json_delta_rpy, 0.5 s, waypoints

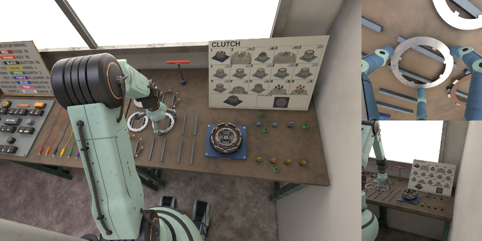R 416 82 14, 0 0 -100, 100 -3 0, 103, tips 0 -59 146, 52 29 147, -52 30 146. Base. Camera 21 -212 810, 45 23 -87, 15 -97 -18

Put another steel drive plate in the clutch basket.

{"arm": {"position": {"x": -9.1, "y": -35.8, "z": 44.7}, "rotation": {"roll": 0.1, "pitch": 0.1, "yaw": 0.0}, "grip": 0.62, "thumb": {"thumb_x": 0.0, "thumb_y": 6.6, "thumb_z": 0.1}, "index": {"index_x": -9.9, "index_y": -4.1, "index_z": 0.0}, "middle": {"middle_x": 10.5, "middle_y": -5.6, "middle_z": 0.6}}, "base": {"forward": 0.0, "left": -0.1, "turn_left": 0.0}}
